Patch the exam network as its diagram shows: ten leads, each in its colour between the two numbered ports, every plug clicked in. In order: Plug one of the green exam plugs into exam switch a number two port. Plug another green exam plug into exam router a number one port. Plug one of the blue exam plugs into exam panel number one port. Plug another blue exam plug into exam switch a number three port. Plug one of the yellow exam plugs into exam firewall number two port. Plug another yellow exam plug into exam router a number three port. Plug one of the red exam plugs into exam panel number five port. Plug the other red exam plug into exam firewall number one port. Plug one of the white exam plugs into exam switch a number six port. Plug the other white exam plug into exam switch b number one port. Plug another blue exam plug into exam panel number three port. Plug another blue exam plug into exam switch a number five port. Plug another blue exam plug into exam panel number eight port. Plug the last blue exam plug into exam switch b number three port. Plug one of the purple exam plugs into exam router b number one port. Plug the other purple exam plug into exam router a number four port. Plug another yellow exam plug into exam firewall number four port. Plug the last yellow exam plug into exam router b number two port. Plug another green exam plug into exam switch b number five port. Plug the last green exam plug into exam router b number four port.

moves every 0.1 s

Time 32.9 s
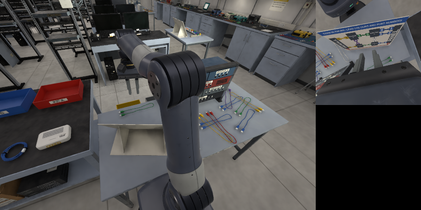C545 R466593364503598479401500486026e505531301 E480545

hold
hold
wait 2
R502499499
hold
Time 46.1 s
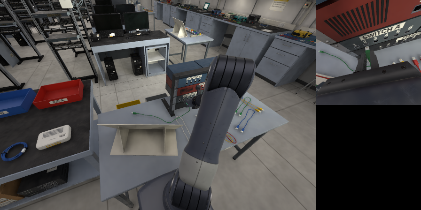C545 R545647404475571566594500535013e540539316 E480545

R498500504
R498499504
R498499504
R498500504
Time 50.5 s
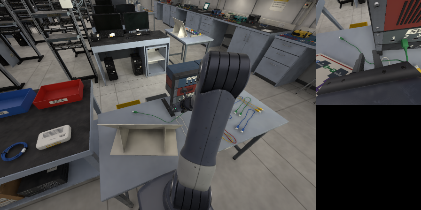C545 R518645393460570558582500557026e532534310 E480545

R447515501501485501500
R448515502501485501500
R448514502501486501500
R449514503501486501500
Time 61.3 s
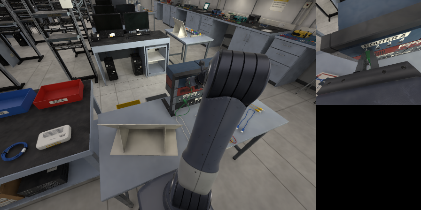C545 R543612410475571566593500536013e533530301 E480545

hold
hold
R500500500
R500500498
hold
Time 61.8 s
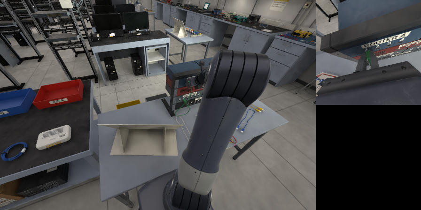C545 R543612410475571566594500535013e533530301 E480545

hold
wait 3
R500500498500500500514
R500500498500500500508
hold
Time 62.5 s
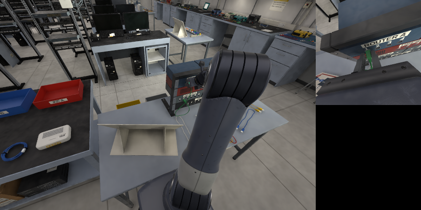C545 R543612410475570566594500535024e533530301 E480545

hold
R501499499
R501497497
R502495494500500500505
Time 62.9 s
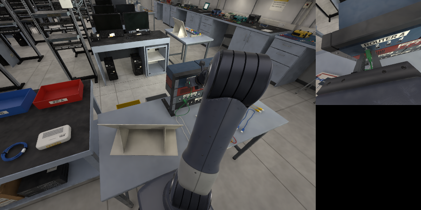C545 R543611409475571566594500535021e533530300 E480545

R503492490
R505489487
R506487485
R505488485500500500483
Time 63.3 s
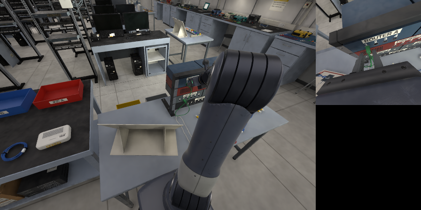C545 R545607403475570566594500535026e532528295 E480545

R504489487
R504492491
R502495494
R501497497
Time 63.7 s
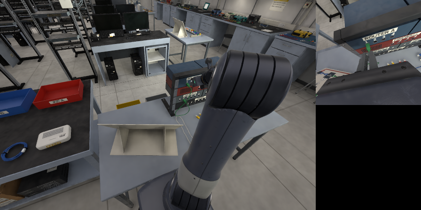C545 R546604400475570566594500535009e531526291 E480545

hold
hold
B499499500
B494492500
B486480501
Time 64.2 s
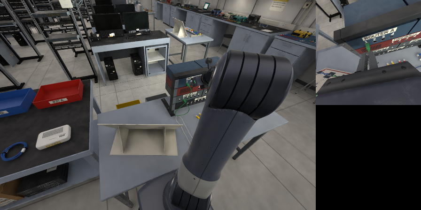C545 R547604400475571566594500535009e532526290 E480545

B478468503
R503500499500500501500 B473460504
R502500499 B472459503
B475465502
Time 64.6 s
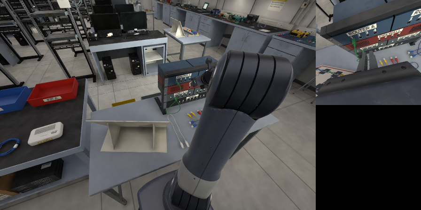C545 R546604400475570566594500535009e530526291 E480545

B482474502
B492489501
hold
hold
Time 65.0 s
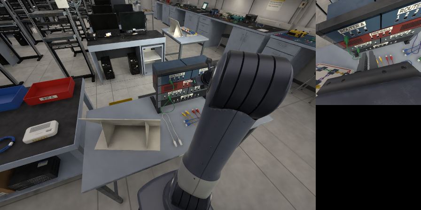C545 R546604400475570566594501535009e530526291 E480545

hold
hold
hold
hold
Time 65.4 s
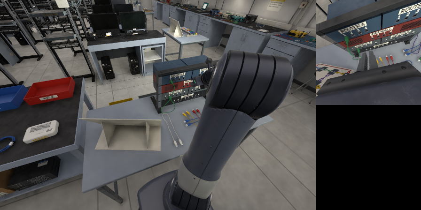C545 R546604400475570566594500535009e531526291 E480545

R500502499500498500500
R500506499500495500500
R500512499500491500500
R500516499500487500500
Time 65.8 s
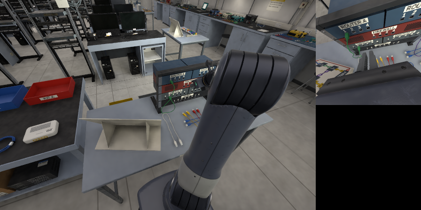C545 R546608399468571563590500545009e532527293 E480545

R500520499500484500500
R501523498500483500500
R501525498500482500500
R501523498500482500500
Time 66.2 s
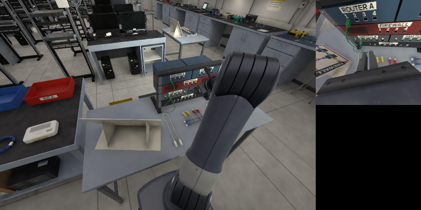C545 R547617399453570553575500566009e539532302 E480545

R501524497500481500500
R500524496500481500500
R501524497500482500500
R501524497500482500500
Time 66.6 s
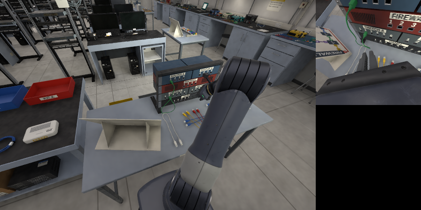C545 R547628398440570538553500585009e547539313 E480545

R501523497500482500500
R501523496500482499500
R502523496500482499500
R502524496500482500500
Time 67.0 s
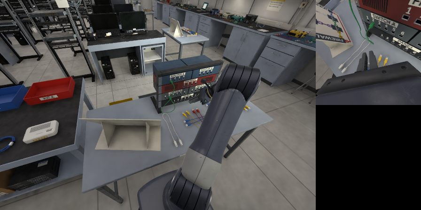C545 R548638396432571520528500596009e553548323 E480545

R502524496500482500500
R502524496500481500500
R502524496500481500500
R503523496500482500500
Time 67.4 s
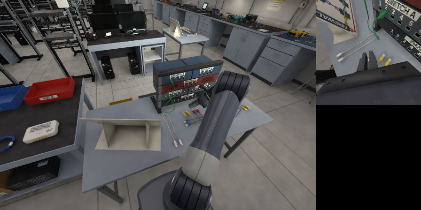C545 R549649395429570500500500600009e557559332 E480545

R503523496500482500500
R503523496500482500500
R503523496500482500500
R503523496500483500500
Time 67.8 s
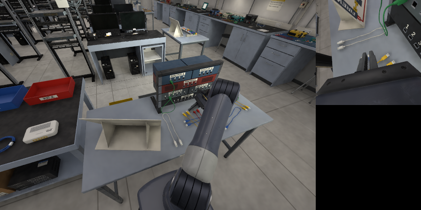C545 R551659393431570480473500596009e559571340 E480545

R503521497501484499500
R503518497501486499500
R502512497500490500500
R501508498500493500500
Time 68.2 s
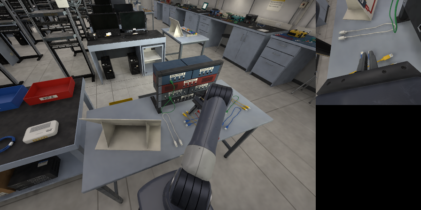C545 R552667392436570468455500589009e558581345 E480545

R500503498
R500501499
hold
hold
R499502499500502500500
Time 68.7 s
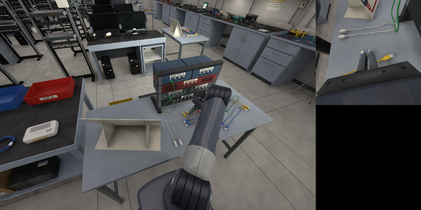C545 R552667392437571467454500589009e558582346 E480545

R498506498500504499500
R498511497500506498500
R497515497501508498517
R497515498501509498500
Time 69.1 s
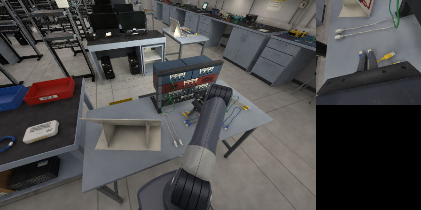C545 R551672391436572473461500592011e559581345 E480545

R498513498501508499500
R498509498501505499500
R498505498500503499500
hold
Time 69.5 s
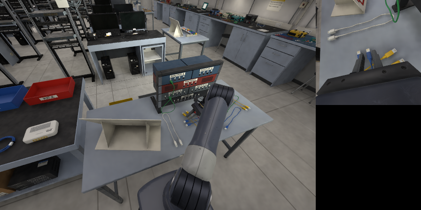C545 R550677391435573479470500595026e559580344 E480545

hold
hold
R500500500
R500502500
R499503499
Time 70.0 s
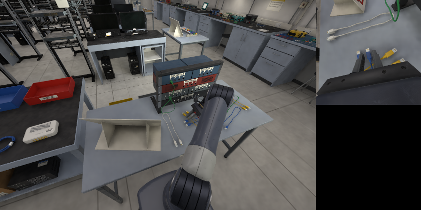C545 R550677391435573479470501595026e559581344 E480545

R499504499501499500500
R499505499
R499505499
R499505499
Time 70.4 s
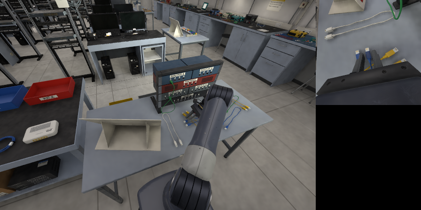C545 R550680391435573479469500595026e560582345 E480545

R499505499
R499505499
R499503499
R500502499
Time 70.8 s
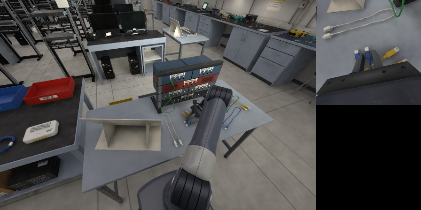C545 R550682391435573479469500595026e560583345 E480545

R500501499500500500474
hold
hold
hold
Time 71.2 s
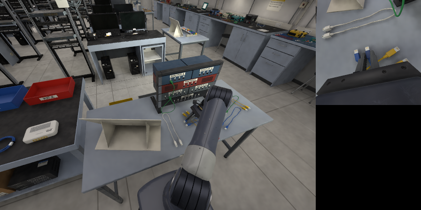C545 R550682391435573479469500595013e560584346 E480545

hold
hold
R500496499
R500492499
R499486500500501500500
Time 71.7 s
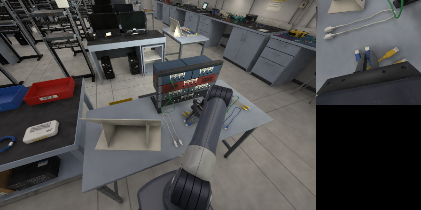C545 R550680391435573479469500595013e560583345 E480545

R499482500500503500500
R498481502500506500500
R498483503500510501500
R497486504500514501500
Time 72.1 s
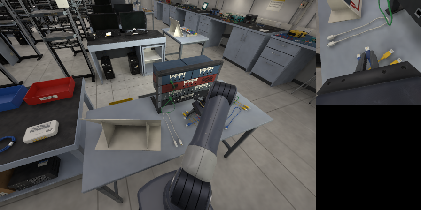C545 R549673392433573487481500598013e559576342 E480545

R497489504500516501500
R497491505500517500500
R497492506501517500500
R497492506501517501500
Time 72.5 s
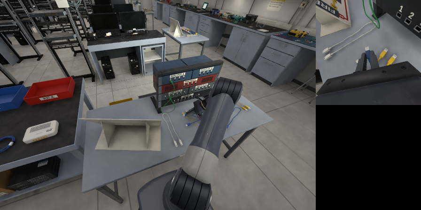C545 R548669395431572505506499600013e559569338 E480545

R497492505500517501500
R498491505500517500500
R498491506500518500500
R498492505500518501500
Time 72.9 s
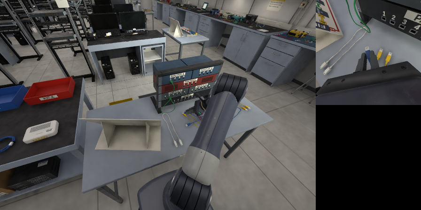C545 R547666398434572523533500594013e558562334 E480545

R498492505501517501500
R497491506501517500500
R496491507500517500500
R494492507500517501500
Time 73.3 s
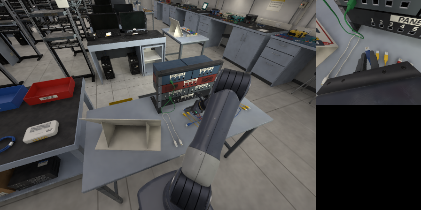C545 R545662401442571539556500583013e555556330 E480545

R493492508501518501500
R491492508501518500500
R490493508501517500500
R489494506501517500500
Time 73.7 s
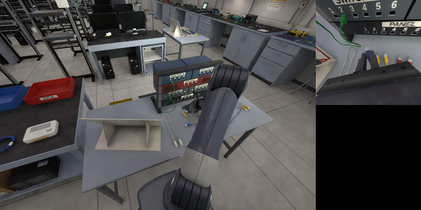C545 R541660405454570554576499565013e549550327 E480545

R489495503500517500500
R489497500500517500500
R489499499500516500500
R489500500500514500500
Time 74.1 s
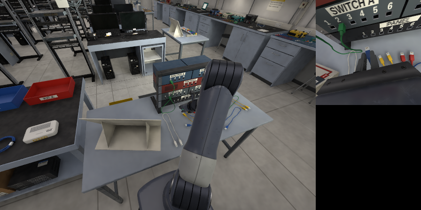C545 R537659405469571564590499544013e542546325 E480545

R489503504500512500500
R490507510500508500500
R491509515500504500500
R492509517
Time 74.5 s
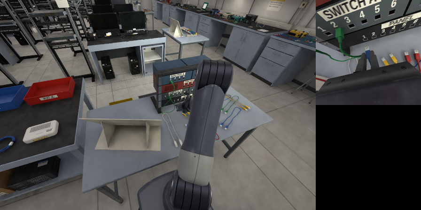C545 R532662410476571566594499534013e537547328 E480545

R494508516
R496506512
R498503507
R499501502
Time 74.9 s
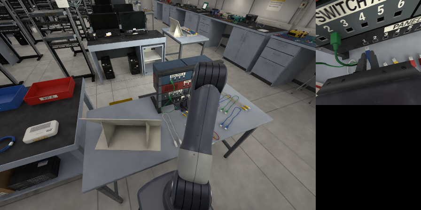C545 R531665415476571566594499534013e536551332 E480545

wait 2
R500499500
R499499501
R498498502
R498498503
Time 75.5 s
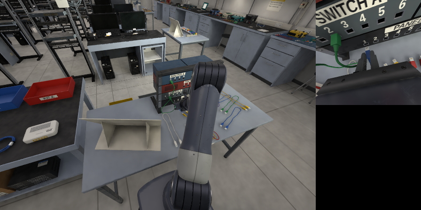C545 R530664416476571567594499534013e535551333 E480545

R498498504
R498499504
R498499504
R499499504
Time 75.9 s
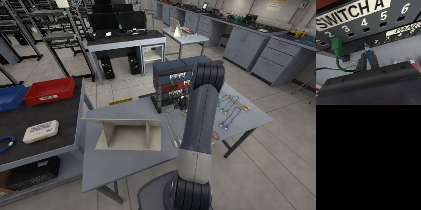C545 R529664418476571566594499534013e535551333 E480545

R499499503
R499499503
R498499504
R498500505
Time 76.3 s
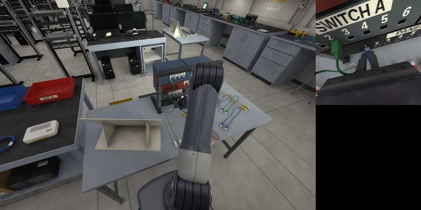C545 R529664419476571566594499534013e534552334 E480545

R498500506
R497499506
R497499507
R497500508
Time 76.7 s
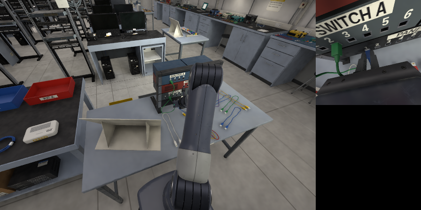C545 R529664420476571566594499534013e534552335 E480545

R496500509
R496500508
R496499509
R500500500501500500500
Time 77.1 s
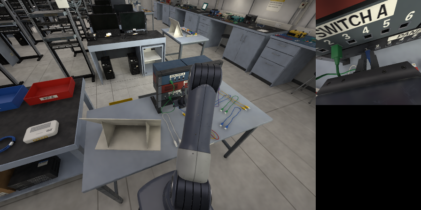C545 R528664422477572566594499534013e534553336 E480545

hold
hold
R499500501
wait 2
R499499499
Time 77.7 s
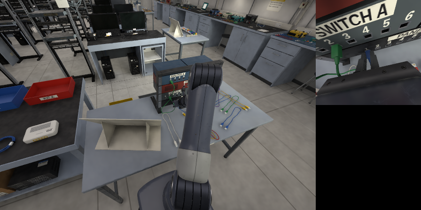C545 R528664421477571566594499534013e534553335 E480545

R500499498
hold
hold
R500499498500500501500
hold
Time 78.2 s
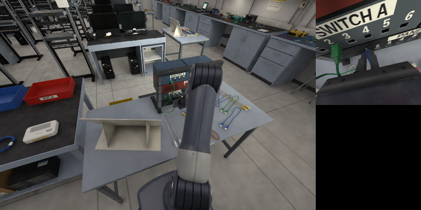C545 R528664421477571567594499534013e534552334 E480545

hold
R500499498500500500514
R500499498500500500508
R500499498
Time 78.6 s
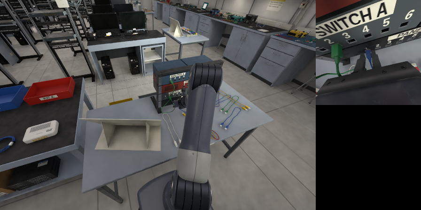C545 R528664420476571566594500534021e534552335 E480545

hold
R501499498
R501497496
R503493492500500500505
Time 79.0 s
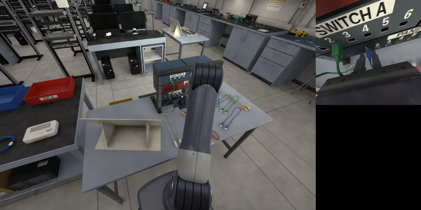C545 R529664420476571566594500534021e534552334 E480545

R505489487
R506486482500499500500
R507485478500498500500
R509487474500495500483
